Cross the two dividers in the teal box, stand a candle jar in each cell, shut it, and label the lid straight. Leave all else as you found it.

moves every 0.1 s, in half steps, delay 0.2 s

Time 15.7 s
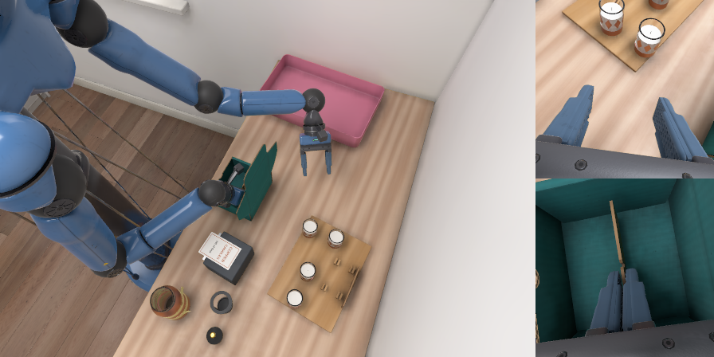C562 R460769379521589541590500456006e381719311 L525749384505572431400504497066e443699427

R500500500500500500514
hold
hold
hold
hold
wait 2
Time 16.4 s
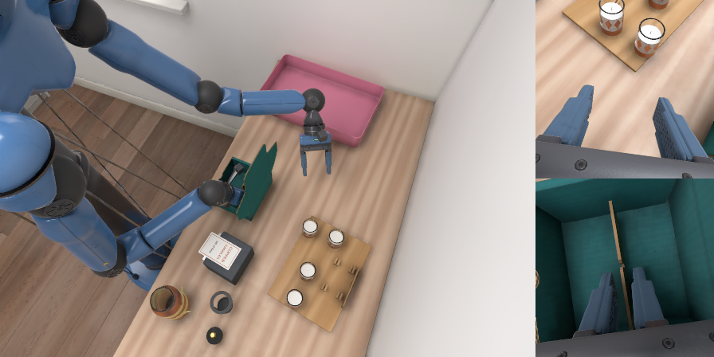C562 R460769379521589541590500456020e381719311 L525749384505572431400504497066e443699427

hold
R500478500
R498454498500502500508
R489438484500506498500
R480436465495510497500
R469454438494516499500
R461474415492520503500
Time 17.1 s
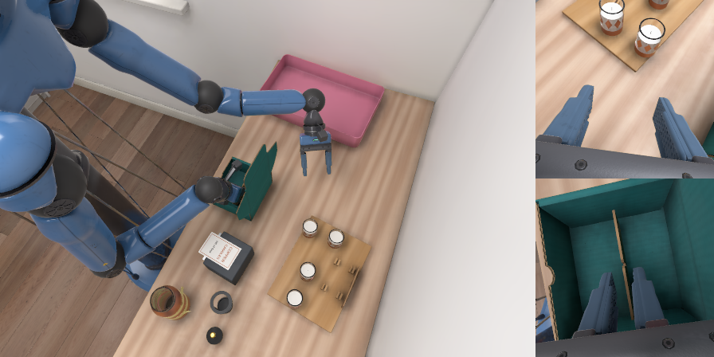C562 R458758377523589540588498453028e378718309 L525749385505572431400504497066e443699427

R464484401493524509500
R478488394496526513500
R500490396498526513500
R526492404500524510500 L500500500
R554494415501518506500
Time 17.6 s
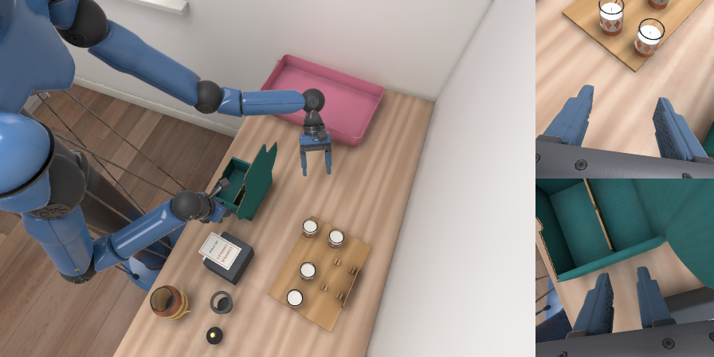C562 R451752352524592531576501435028e361714312 L525749384505572431400504497066e443699427

R574496426502510502500
R589498438502502498500
R596498447503496495500
R595496451505492493500
R594494455505492493500
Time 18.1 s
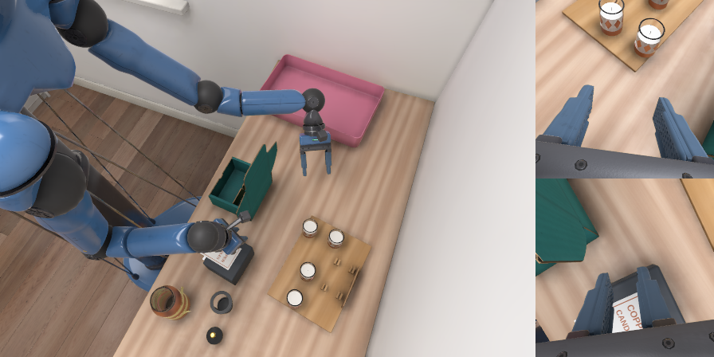C562 R469750331525592530569505428028e381720323 L525749384505572431400504497066e442699427

R594494459507490493500
R596494459509490494500
R592496458509490492500
R585496461509490492500
R564496471507492493500
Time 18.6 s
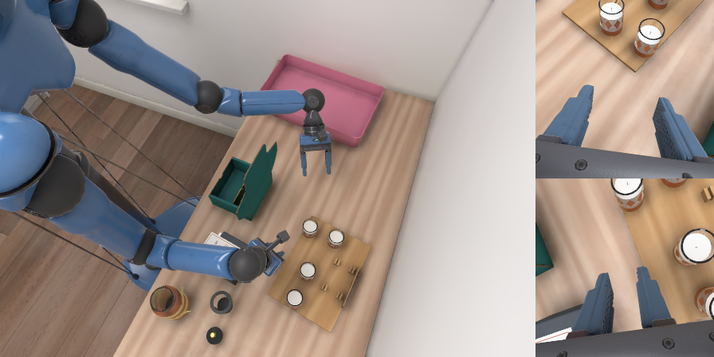C562 R496749319527588540576506435028e409720317 L525749384505572431400504497066e442699427

R540494483503494493500
R517496493
hold
hold
R500500500
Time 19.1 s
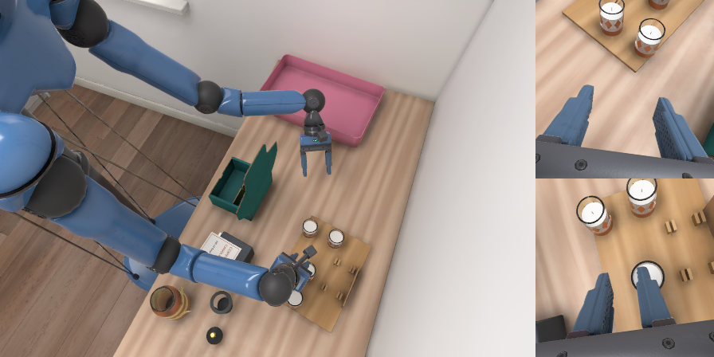C562 R509748314529584545580505440028e418717313 L525749384505572431400504497066e443699427

hold
B504497500
B512493499
B519489499
B520488498
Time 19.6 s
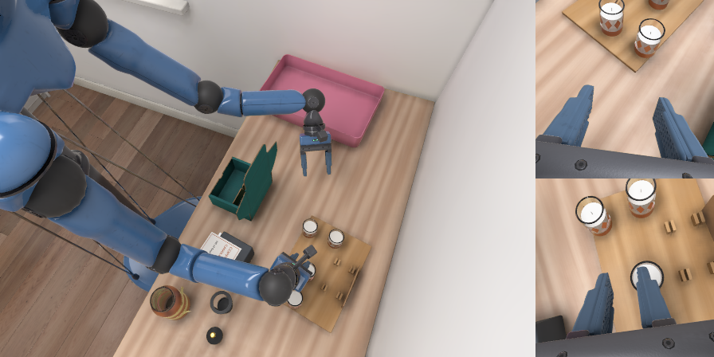C562 R509748313529584545580504440028e421718311 L526749384505572431400505497066e445699425

B516490499
B508495499
hold
hold
hold
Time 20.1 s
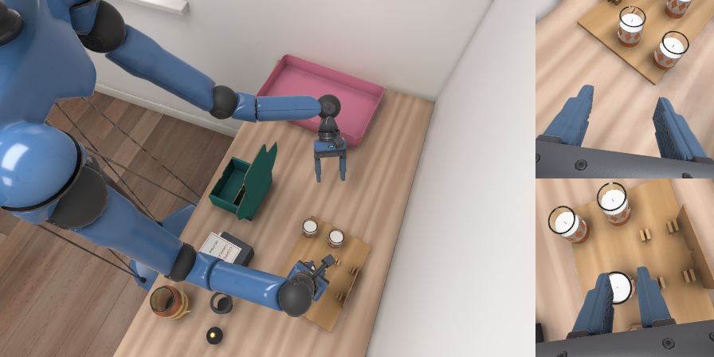C562 R520750308528585545580506440028e428718308 L537750378504572431400504497066e453699422

hold
hold
hold
hold
hold
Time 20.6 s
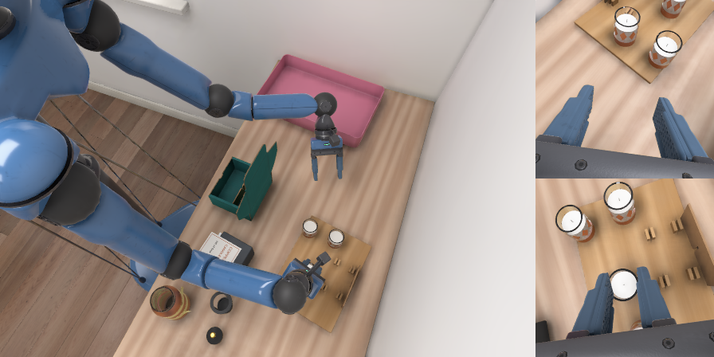C562 R518748309529585545580505440028e427718308 L535749379505572431400504497066e452699422

hold
R515496493502498498500
R540498483503494495500
R562498471505490493500
R579496464507488491500
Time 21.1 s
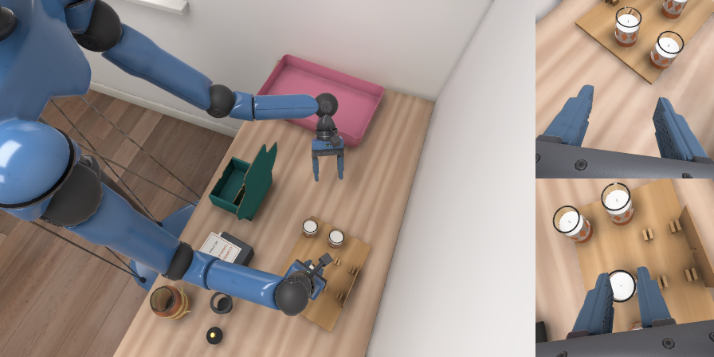C562 R520748308529584546580504441028e431716306 L534749379505572431400504497066e452699422

R583494463508486490500
R577492464508486490500
R558492472505490491500
R538494483503494493500
R517498493
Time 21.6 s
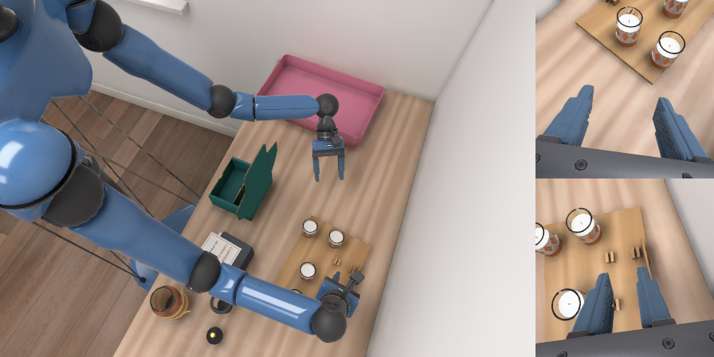C562 R541747298530578556587501451028e451705296 L535749379505572431400504497066e452699422

hold
hold
hold
R498514500
R500532498
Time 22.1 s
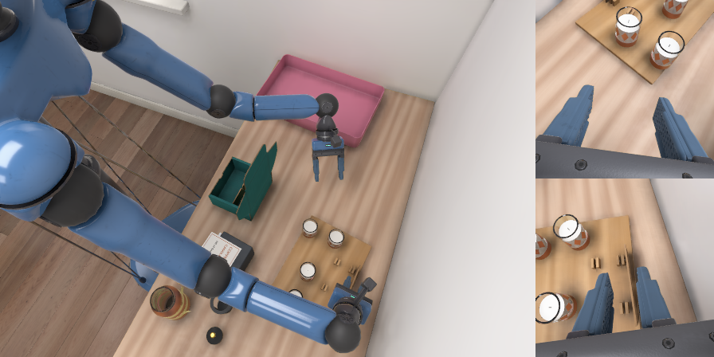C562 R545747297530577557588500453028e453704295 L535749379505572431400504497066e452699422

R500550498500502498500
R499560496
R497560496498502500500
R500548498
R500538500
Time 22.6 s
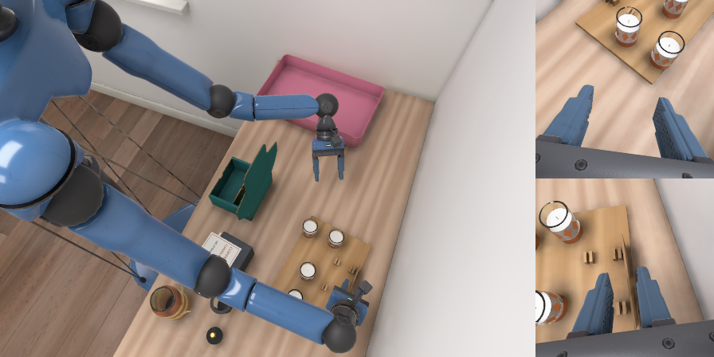C562 R544759296531576557588500452028e454703295 L535749379505572431400504497066e452699422

R500528500
R500516500
hold
hold
R498498500500500500472
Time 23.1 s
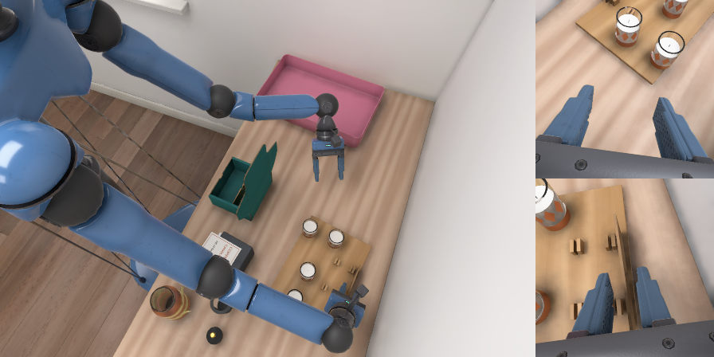C562 R545767296531577556588499452028e455702294 L535749379505572431400504497066e452699422

hold
hold
hold
hold
hold
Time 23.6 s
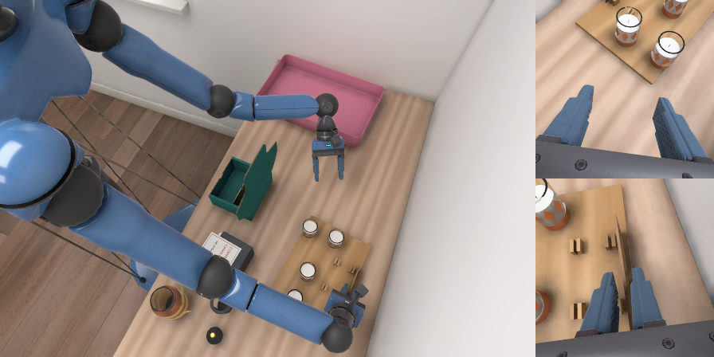C562 R544767296531577556588499452004e455702294 L535749379505572431400504497066e452699422

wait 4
R502500500
hold
hold
hold
R500478500
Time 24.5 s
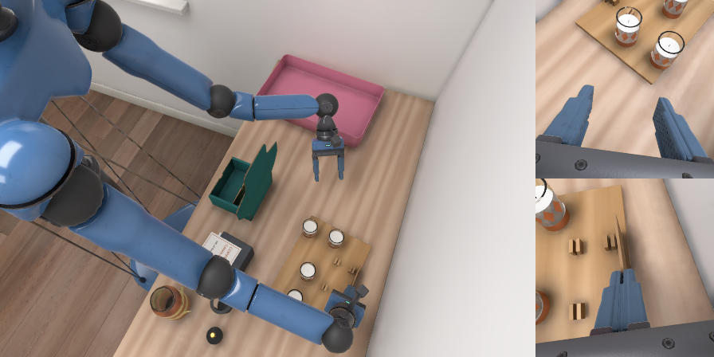C562 R545767296531577556588500452001e455702294 L535749379505572431400504497066e452699422

R496456501498498498500
R485442507488484488500
R471438517477466474500
R456440526465448463500
R447448532458436457500
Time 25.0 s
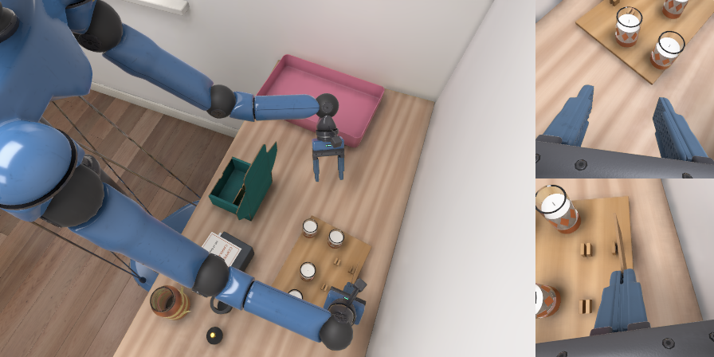C562 R542755297532579553592486464001e449707298 L535749379505572431400504497066e452699422

R443454532454430457500
R443456532452428460500
R442456530453426462500
R442460530453426464500
R440464529451424466500
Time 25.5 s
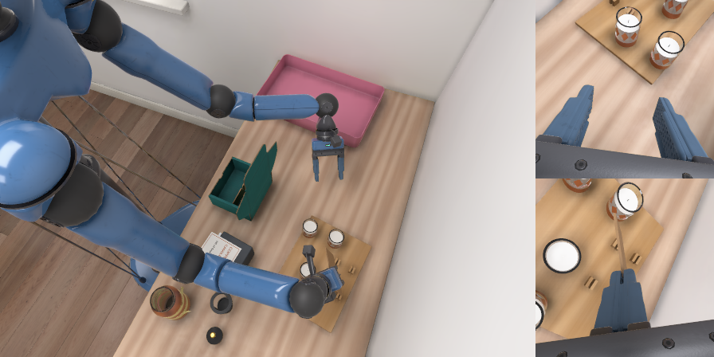C562 R526742306536585538578450538001e433716307 L535749379505572431400504497066e452699422

R436468529448424468500
R436472527448424472500
R435476525449426476500
R439480523450428478500
R443482520454432482500
